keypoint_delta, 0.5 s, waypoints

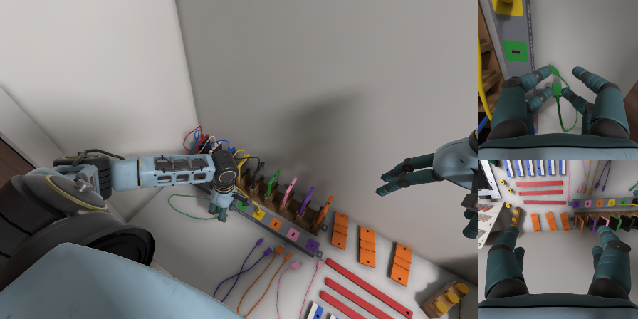R 319 346 188, 0 100 0, -82 0 57, 112, tips 19 -66 131, 19 66 131, -19 66 131, -19 -66 131. L -52 696 348, -5 100 -6, -48 -7 -87, 30, tips 19 28 131, 19 -18 131, -19 -16 131, -19 12 130. Base. Camera 773, 0 78 63, 100 0 0

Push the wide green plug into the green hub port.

R501500499499500501499500501 L616517501422481545434483547t500499499i500500500m500514494r500488495 B500500500
